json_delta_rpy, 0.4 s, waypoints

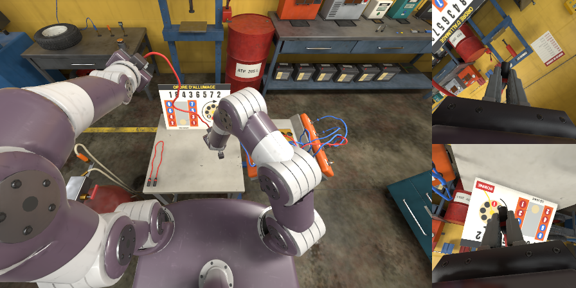R 512 18 1065, 70 9 -71, -41 87 -29, 15. L 500 238 1454, 94 9 -32, 18 65 74, 15. Base. Head 0 57. Camera 12 1 1745, 54 0 -84, 0 -100 0

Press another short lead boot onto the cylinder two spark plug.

{"right": {"position": {"x": -19.7, "y": -76.7, "z": 92.5}, "rotation": {"roll": 10.1, "pitch": 8.8, "yaw": -3.4}, "grip": 0.00}, "left": {"position": {"x": -10.7, "y": -38.9, "z": -80.2}, "rotation": {"roll": -20.3, "pitch": 13.7, "yaw": 2.5}, "grip": 0.00}, "base": {"forward": 0.0, "left": 0.2, "turn_left": 0.0}}
